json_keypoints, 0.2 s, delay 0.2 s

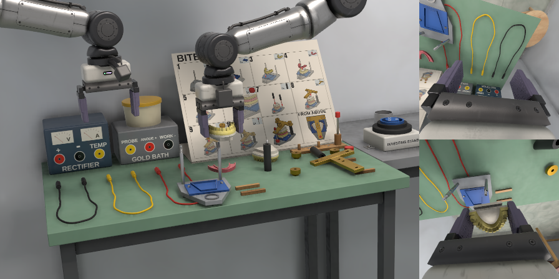R -21 -47 990, 0 0 -100, -4 -100 0, 66. L -7 190 1054, 0 0 -100, 0 100 0, 94. Base. Camera -1326 369 1337, 93 -27 -26, -30 -95 -6
{"right": {"points": [-20.4, -46.1, 1109.6, -19.4, -3.5, 989.5, -22.6, -89.6, 989.8]}, "left": {"points": [-6.9, 190.1, 1173.5, -7.0, 247.2, 1053.6, -7.0, 133.2, 1053.5]}, "base": [0.0, 0.0, 0.000]}

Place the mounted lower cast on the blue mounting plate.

{"right": {"points": [-33.5, 1.6, 1054.0, -29.3, 40.0, 934.1, -37.2, -36.6, 934.0]}, "base": [0.0, -0.3, 0.000]}
